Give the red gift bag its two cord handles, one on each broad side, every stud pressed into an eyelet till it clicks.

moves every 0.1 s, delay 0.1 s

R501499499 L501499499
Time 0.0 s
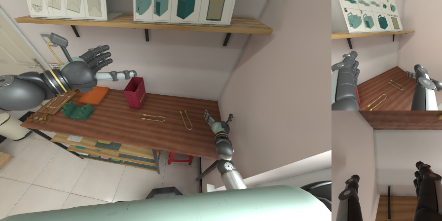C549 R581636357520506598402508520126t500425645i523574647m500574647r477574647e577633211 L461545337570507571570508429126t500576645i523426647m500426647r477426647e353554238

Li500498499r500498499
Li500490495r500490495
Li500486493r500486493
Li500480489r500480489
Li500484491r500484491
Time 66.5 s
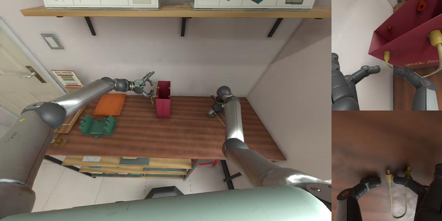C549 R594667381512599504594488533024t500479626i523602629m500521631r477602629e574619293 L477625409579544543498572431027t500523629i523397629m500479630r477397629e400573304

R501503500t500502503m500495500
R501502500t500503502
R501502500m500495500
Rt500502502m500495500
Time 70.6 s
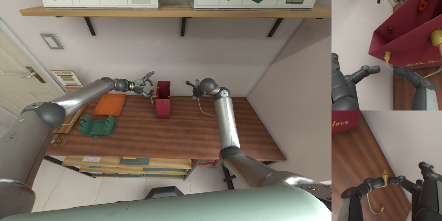C549 R548626400501572569538436567004t500486628i523579644m500508630r477579644e572623287 L477625409579544543498572431027t500523629i523397629m500479630r477397629e400573303

R455496514502486488500
R460497509501486487500
R465497505501487488500
R473498502501492493500
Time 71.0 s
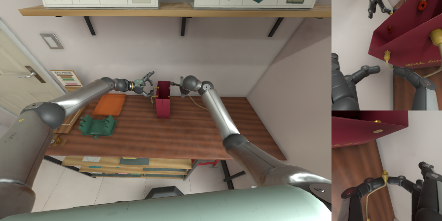C549 R528625406501571570510430571004t500486628i523579644m500508630r477579644e574614297 L477625408579544543498572431027t500523629i523397629m500479630r477397629e400573303

R482499500500497498500
R491498499
hold
R501499499
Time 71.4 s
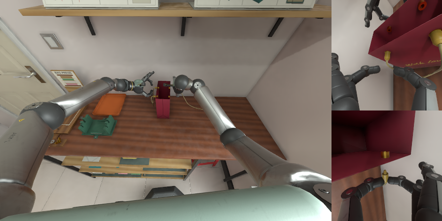C549 R520624407500571571500429571004t500486628i523579644m500508630r477579644e571611301 L477625408579544543498572431027t500523629i523397629m500479630r477397629e400573303

hold
hold
hold
R501499499
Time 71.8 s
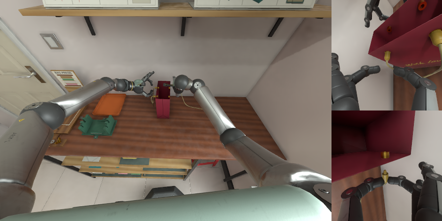C549 R520624407500571571500429571004t500486628i523579644m500508630r477579644e571611301 L477625408579544543498572431027t500523629i523397629m500479630r477397629e400573303

hold
hold
hold
hold
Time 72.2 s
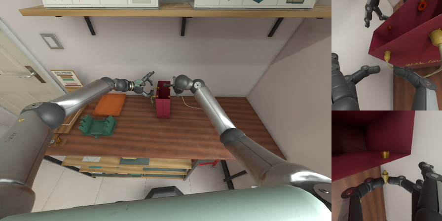C549 R520624407500571571500429571004t500486628i523579644m500508630r477579644e571611301 L477625408579544543498572431027t500523629i523397629m500479630r477397629e400573303

Ri500499501m500475482r500499501
hold
hold
hold
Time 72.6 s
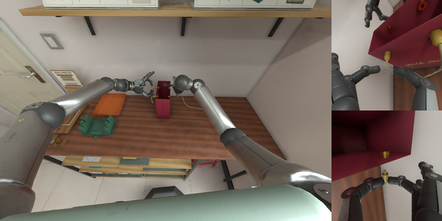C549 R520625407500571571500429571004t500486628i523578645m500508631r477578645e571611301 L477625408579544543498572431027t500523629i523397629m500479630r477397629e400573303

hold
hold
hold
hold
R496498499 L507499498
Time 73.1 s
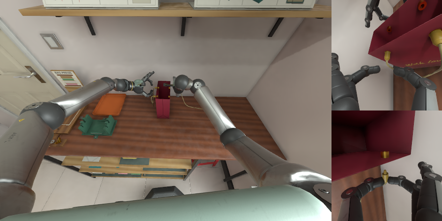C549 R520625407500571571500429571004t500486628i523578645m500508631r477578645e571611301 L477625408579544543498572431027t500523629i523397629m500479630r477397629e400573303

R492497499 L513499498
R490497499 L516498498e510498507
R490497499501501501500 L515498498500501500500
R492498499 L512498498
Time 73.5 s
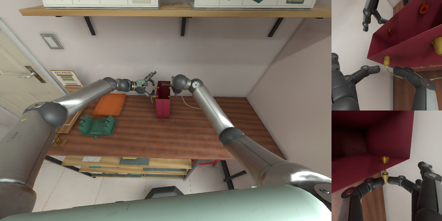C549 R517624407500571571500429571004t500486628i523578645m500508631r477578645e570610302 L481625408579544543498572431027t500523629i523397629m500479630r477397629e402573304

R495498498500500501500 L508500498
R495498498 L505499499
R495499499 L503499499
R495499499 L503499498
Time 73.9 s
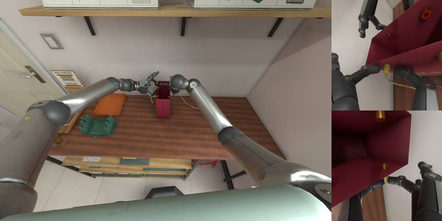C549 R514624407499570571502429570004t500486628i523578645m500508631r477578645e568610302 L485625408579544543497572431027t500523629i523397629m500479630r477397629e403573305

R495499499 L505499498
R493499499 L508498498
R492499499 L510498497
R491498498 L511498497
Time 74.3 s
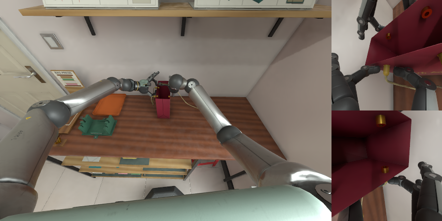C549 R512624407500571571502429571004t500486628i523578645m500509631r477578645e568609303 L486626408579544543497572431026t500522628i523397629m500479630r477397629e404573305

R490498498 L511498497t500501501
L512498497
Rt500516490m500474480 Lt500501502m500500501
Lt500500501i500501501m500502500r500501501
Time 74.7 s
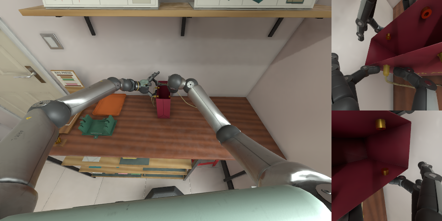C549 R512624408500571571502429571005t500486628i523578645m500509631r477578645e567609304 L486626408578545543497572431026t500522627i523397629m500479630r477397629e404573305

L511498497t500498500i500503503m500505499r500505504
R493498497 L508497497t500496500i500506505m500508498r500506505
R496498497 L503497497i500506505r500506505
R499499497 L499497498i500506505m500503500r500506505
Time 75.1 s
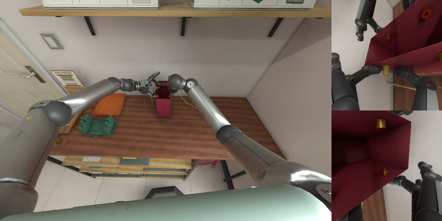C549 R512624408500571571502429571004t500486628i523578645m500509631r477578645e567609303 L486626408579545543497572431022t500522626i523400631m500482628r477400631e404573305

R502499498 L496497499t500503503i500495496m500494503r500495496
R504499498 L493498499r500494495
R504498499 L490499499m500494502
hold
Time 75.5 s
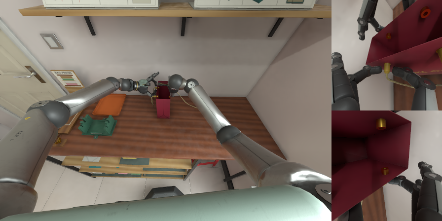C549 R512624407499570571502429570004t500486628i523578645m500509631r477578645e568610303 L484625408579544542497572431022t500521629i523400631m500481630r477400631e403573305

hold
R501499498
hold
Rt500512492m500479485 L499498498
Rt500504498m500492496 L493498498
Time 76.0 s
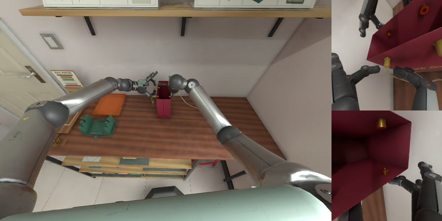C549 R512624407499570571502429570004t500486628i523578645m500509631r477578645e568610303 L483625408579544543497572431027t500523629i523397629m500479631r477397629e402573305

Rt500499500m500499500 L485499497
Rm500501500 L477499494
Rt500499499 L473499490499500500500
R501496495m500500499 L476499481498499500500
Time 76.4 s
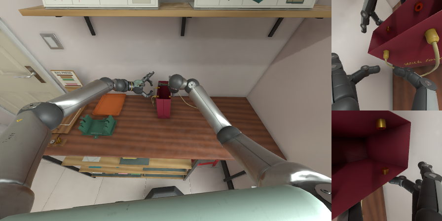C549 R512624407499570571502429570008t500484629i523578645m500510632r477578645e568610303 L475625407579544543497572431027t500523629i523397629m500479631r477397629e399572303

R505492491t500497499m500502499 L485499471498500500500e473497483
R517489487t500493500i500508496m500508499r500508496 L492499464498500500500
R530491485499499499500t500490501i500514492m500511499r500514492 L499498463497500500500
R540500482493497497500t500493501i500515491m500509500r500516491 L507498469497500500500
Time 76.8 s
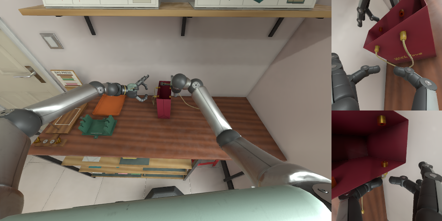C549 R518620403499570571501429570015t500481628i523581644m500514631r477581644e568612300 L469625395579546542498570428027t500523629i523397629m500479631r477397629e387571295

R545512480487494495500t500497501i500513491r500513491 L514498478498500500500
R546521479483492494500t500501500i500512491r500512491 L517500487498500500500
R545524480483491494500t500501500i500509493r500505495 L517500495
R547524484482491495500i500507495r500508493 L514499498
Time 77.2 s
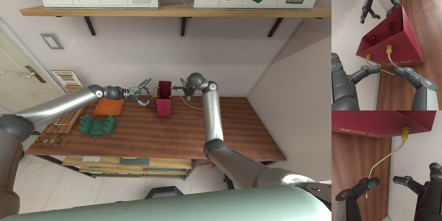C549 R536626395498582557490444582026t500476629i523597633m500521631r477596635e553620293 L474625387578547541498567426027t500523629i523397629m500479631r477397629e382572291

R550521489482491495500i500504497r500506495 L511499499
R553517494482490496500
R552512500483490496500 L503499499
R547510503484490497500r500502498
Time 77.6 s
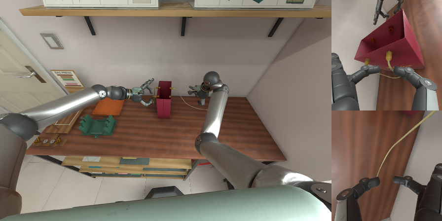C549 R558636391497594533474467591026t500477629i523603629m500521631r477601631e544615297 L478625387578547540498567426027t500523629i523397629m500479631r477397629e383573292

R539509503485488497500
R524505501491479495500
R508500499498468494500r500502498e511493506
R499498499502457493500r500503497e505499501
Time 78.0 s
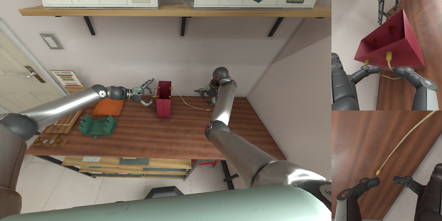C550 R571640392497599515449485585026t500477629i523603629m500521631r477600631e554606306 L478625387578547540498567426027t500523629i523397629m500479631r477397629e383573292

R499498499502453493500e504499501
R500498499502450492500e504498501
R501499499502449492500e504498501
R500499499502449492500e503498501
